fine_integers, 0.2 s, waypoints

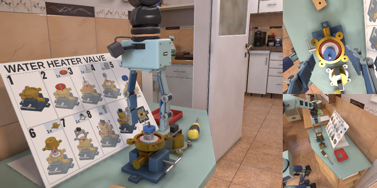R 470 230 968, 0 -1 -100, 99 -13 0, 72. Base. Camera 240 718 1157, 44 -87 -23, -90 -44 -3
47045,23017,96803,23586,20696,-124,7193,0,0,0

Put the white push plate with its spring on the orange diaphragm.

47064,22955,96788,23588,20703,-75,7567,-10,4,0
